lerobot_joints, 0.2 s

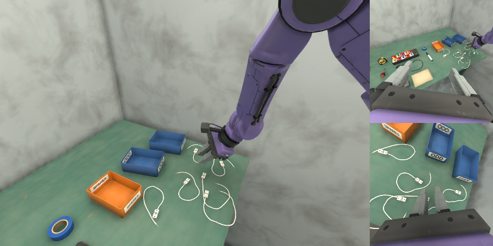R joints 134 10 -43 131 -47 43 172, 364 -531 108, 48 -33 -81, -1 -93 37, 20. L joints 127 51 71 121 100 34 -15, 488 7 402, 40 -76 -52, -92 -36 -19, 94. Torso joints 778. Camera 516 -59 540, -16 -85 -51, -98 18 0
{"right_j1.pos": 133.7, "right_j2.pos": 9.6, "right_j3.pos": -42.7, "right_j4.pos": 131.1, "right_j5.pos": -47.4, "right_j6.pos": 43.4, "right_j7.pos": 171.8, "right_grip.pos": 22, "left_j1.pos": 126.8, "left_j2.pos": 51.1, "left_j3.pos": 70.7, "left_j4.pos": 120.5, "left_j5.pos": 100.5, "left_j6.pos": 33.7, "left_j7.pos": -15.3, "left_grip.pos": 100, "t1.pos": 778.2}

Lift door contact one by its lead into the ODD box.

{"right_j1.pos": 140.9, "right_j2.pos": 27.6, "right_j3.pos": -39.3, "right_j4.pos": 119.4, "right_j5.pos": -48.2, "right_j6.pos": 20.8, "right_j7.pos": 174.8, "right_grip.pos": 22, "left_j1.pos": 126.8, "left_j2.pos": 51.3, "left_j3.pos": 70.7, "left_j4.pos": 120.6, "left_j5.pos": 100.6, "left_j6.pos": 33.8, "left_j7.pos": -15.5, "left_grip.pos": 100, "t1.pos": 778.6}
